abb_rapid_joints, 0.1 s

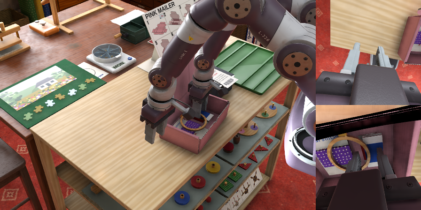R joints -20 61 2 95 -1 22 21, 469 -45 840, 1 -1 -100, -1 -100 1, 36. L joints 10 36 5 110 3 22 -20, 472 256 966, 13 0 -99, -13 -99 -2, 36. Torso joints 759. Base. Camera 64 900 1689, 41 -66 -63, -85 -52 0
T_ROB_R: MoveAbsJ [-19.5,60.6,2.3,94.9,-1.1,21.9,21.3], vmax, fine, tool0;
T_ROB_R: g_MoveTo 36.0;
T_ROB_L: MoveAbsJ [9.8,35.8,5.4,109.5,2.8,21.9,-19.8], vmax, fine, tool0;
T_ROB_L: g_MoveTo 36.0;
Set_torso [759.1];
Set_base [0.0,0.0,0.0];

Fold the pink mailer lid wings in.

T_ROB_R: MoveAbsJ [-18.4,51.6,2.7,101.9,-2.6,21.3,21.6], vmax, fine, tool0;
T_ROB_L: MoveAbsJ [6.6,38.4,3.9,104.4,-3.2,26.8,-31.6], vmax, fine, tool0;
